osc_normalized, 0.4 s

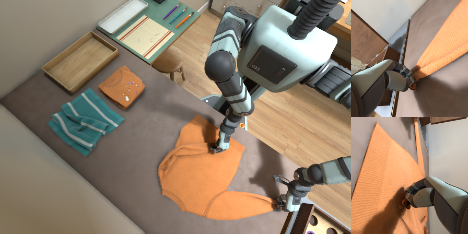R 424 35 802, 30 -29 -91, 69 73 0, 0, tips 14 46 99, 19 51 106, 4 45 104, -10 42 102. L 449 401 793, 0 0 -100, -78 -63 0, 0, tips 15 -42 101, 18 -52 106, 4 -45 103, -10 -44 102. Base. Camera 711 -55 1616, -33 -18 -93, -61 79 7

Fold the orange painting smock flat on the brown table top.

[-0.001, 0.002, -0.004, 0.006, -0.004, -0.003, 1.00, -0.008, -0.019, 0.027, -0.001, 0.018, 0.016, -0.003, 0.015, 0.004, -0.006, 0.001, -0.001, 0.000, 0.000, 0.000, 0.000, 0.000, 0.000, 1.00, 0.000, 0.000, 0.000, 0.000, 0.000, 0.000, 0.000, 0.000, 0.000, 0.000, 0.000, 0.000, 0.000, 0.000, 0.000]
